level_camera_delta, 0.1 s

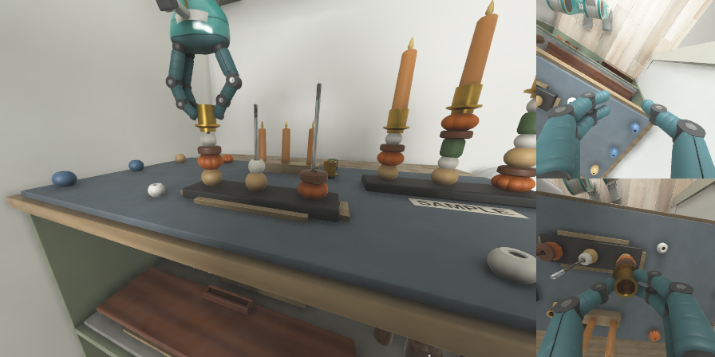R -102 -30 319, 0 100 0, -99 0 16, 20, tips 0 -20 144, 12 18 146, -12 16 146. L -361 -57 195, 0 100 0, -99 0 -16, 42, tips 0 30 146, 12 -29 146, -12 -29 147. Base. Head -4 16. Camera 131, 0 27 96, 100 0 0

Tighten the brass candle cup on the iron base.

R503502498499499498502t500498500i500501500m500500500 L500500500500500500501t500500500i500500500m500500500 B500500500
